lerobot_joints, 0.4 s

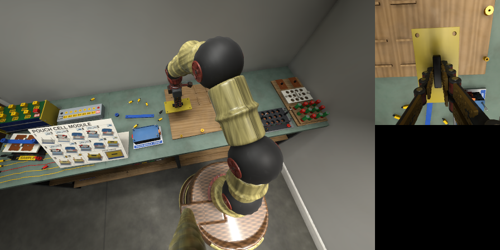R joints -20 19 33 85 0 43 -77, 593 199 164, 1 0 -100, -99 -11 0, 15. Torso joints 272. Camera 41 188 942, 45 -4 -89, -9 -100 0
{"j1.pos": -19.6, "j2.pos": 19.4, "j3.pos": 32.8, "j4.pos": 84.6, "j5.pos": -0.5, "j6.pos": 42.6, "j7.pos": -76.7, "grip.pos": 12, "t1.pos": 271.5}

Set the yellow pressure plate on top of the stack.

{"j1.pos": -31.7, "j2.pos": 17.4, "j3.pos": 33.6, "j4.pos": 86.9, "j5.pos": 0.3, "j6.pos": 41.7, "j7.pos": -65.1, "grip.pos": 7, "t1.pos": 271.6}
